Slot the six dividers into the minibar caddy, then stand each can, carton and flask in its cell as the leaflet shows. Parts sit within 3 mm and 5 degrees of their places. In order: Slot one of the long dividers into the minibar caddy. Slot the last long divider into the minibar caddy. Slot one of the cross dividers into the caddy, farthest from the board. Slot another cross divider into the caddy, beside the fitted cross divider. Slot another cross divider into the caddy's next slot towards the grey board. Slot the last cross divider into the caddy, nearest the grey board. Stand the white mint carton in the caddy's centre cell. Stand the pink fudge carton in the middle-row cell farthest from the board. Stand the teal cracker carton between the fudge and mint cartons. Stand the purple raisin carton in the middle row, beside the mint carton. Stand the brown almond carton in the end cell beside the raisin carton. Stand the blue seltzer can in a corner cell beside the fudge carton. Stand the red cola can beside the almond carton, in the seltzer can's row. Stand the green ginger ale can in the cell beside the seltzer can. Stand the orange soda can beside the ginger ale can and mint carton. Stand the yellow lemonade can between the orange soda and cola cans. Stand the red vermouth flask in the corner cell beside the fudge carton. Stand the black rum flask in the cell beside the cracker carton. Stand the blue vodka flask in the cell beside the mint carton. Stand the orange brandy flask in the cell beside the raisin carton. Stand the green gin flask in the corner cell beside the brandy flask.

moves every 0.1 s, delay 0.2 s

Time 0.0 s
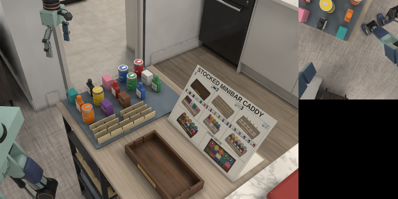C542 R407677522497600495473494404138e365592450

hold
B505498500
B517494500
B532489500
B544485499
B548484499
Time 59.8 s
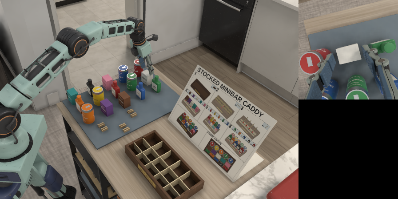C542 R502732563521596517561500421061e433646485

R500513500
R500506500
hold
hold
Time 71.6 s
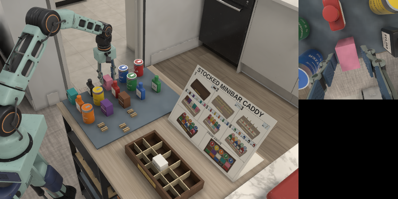C542 R451740553500600500417500444054e409627488

hold
hold
hold
hold
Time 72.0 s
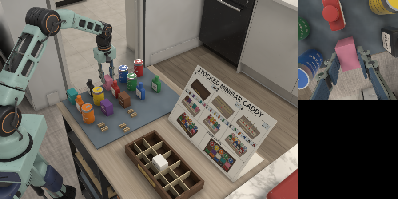C542 R451740553500600500417500444037e409627488

R500499500
R500491500
R500480500
R500465500
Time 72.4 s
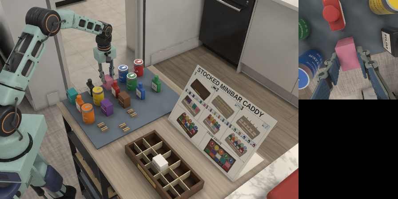C542 R451740553500600500417500444036e409627488

R501454499
R504449493
R508451484
R516462470
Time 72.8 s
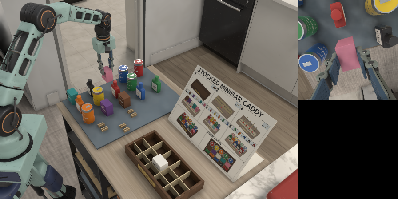C542 R451723552500600501417501444036e408621484

R522476459
R525488453
R526495451
R526501450
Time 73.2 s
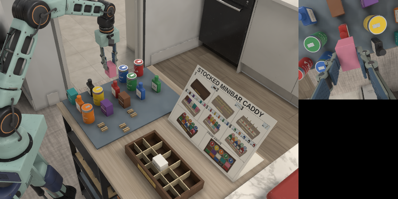C542 R459709538500600501417501444036e407612473

R526503451
R526504450
R526504451
R526504451
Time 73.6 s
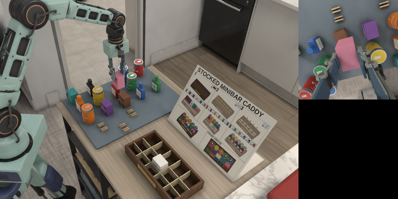C542 R470709517500600501417500444036e410605462

R526504451499499500500
R526504450
R526504450
R526504450
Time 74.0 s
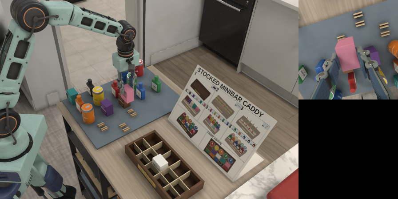C542 R481711495500600501417500444036e413603454

R527505450
R526505451
R526504451
R526503451
